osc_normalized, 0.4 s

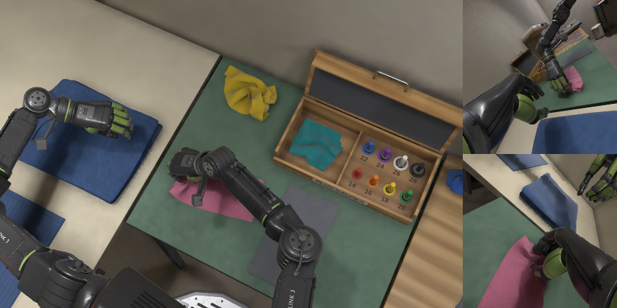R 433 214 871, 1 0 -100, -9 100 0, 39, tips 15 19 124, 21 73 125, 4 73 125, -12 74 122, -28 75 109. L 433 396 993, 16 -44 -89, -31 83 -46, 27, tips 15 -26 124, 21 -68 125, 4 -68 125, -12 -68 122, -28 -69 109. Base. Camera 84 -174 2371, 29 19 -94, 45 -89 -4

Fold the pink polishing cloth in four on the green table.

[-0.002, 0.029, -0.004, 0.000, 0.000, 0.000, 0.21, 0.000, 0.000, 0.000, 0.000, 0.000, 0.000, 0.000, 0.000, 0.000, 0.000, 0.000, 0.000, 0.000, 0.000, 0.000, 0.000, 0.000, 0.000, 0.000, 0.000, 0.000, 0.44, 0.000, 0.000, 0.000, 0.000, 0.000, 0.000, 0.000, 0.000, 0.000, 0.000, 0.000, 0.000, 0.000, 0.000, 0.000, 0.000, 0.000, 0.000]
